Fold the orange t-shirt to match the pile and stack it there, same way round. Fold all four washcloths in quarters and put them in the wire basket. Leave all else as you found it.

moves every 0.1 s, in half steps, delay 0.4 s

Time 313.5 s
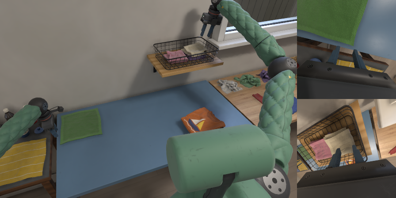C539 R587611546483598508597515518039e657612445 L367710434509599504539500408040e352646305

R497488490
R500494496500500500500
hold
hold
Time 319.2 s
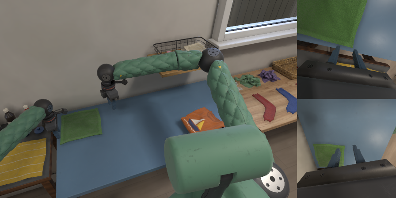C539 R450673451499600503558503418039e575607457 L369714435505600502536500407040e352646308

R455582500497514501500 L509508499499502504500
R460578500500512500500 L507512498
R468572501500510500500 L507514498499502502500
R474564501499508502500 L507514498
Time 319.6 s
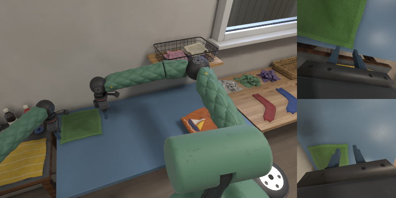C539 R436694451500600501544501410039e562618457 L370716435503600501534500406040e352646308

R484548503501506503500 L504512500499502502500
R489538500 L504510500
R493524502502502501500 L505506498
R496512500500502500500
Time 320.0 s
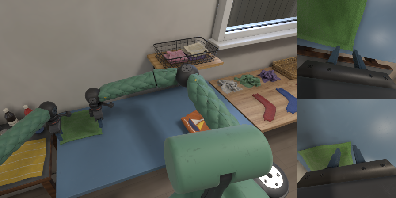C539 R427712452501600499536499407039e551628456 L371719435501600501533500406040e352647310

R498502499 L503498499
hold
hold
hold
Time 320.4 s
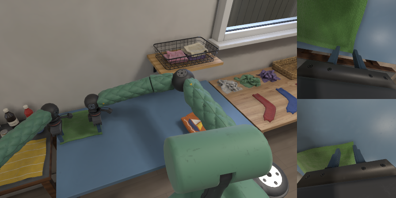C539 R423721452500600500533500405039e547634455 L372722435500600500532500405040e352648310

hold
hold
R503496497 L504496500
L504494500
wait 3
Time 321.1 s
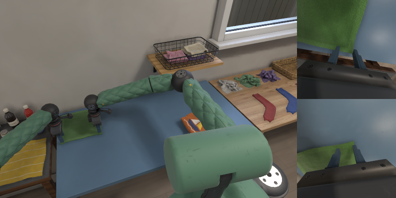C539 R423722452500600500532500405039e546634455 L372722435500600500532500405040e352648310

R503502497 L503502499
R505510498 L503510499
R505518498 L502516501
R506520496 L502518501
R506516496 L502514501
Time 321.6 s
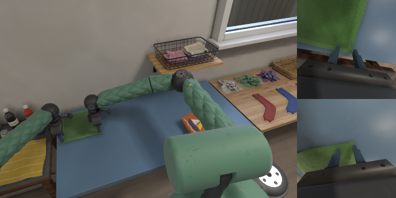C539 R423722452500600500532500405039e546634455 L372722435500600500532500405040e352648310

R504508500 L503508499
R503504499 L504502500502500501497
R503504499 L503502499
R503504499 L503502499
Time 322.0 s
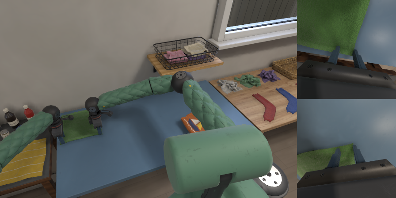C539 R424726452500600499532500405039e546636456 L372726435500600500532500405040e353650311

R503504499
L503502499
R502504501 L502504501
R501504503500500500494 L501504503500500500496
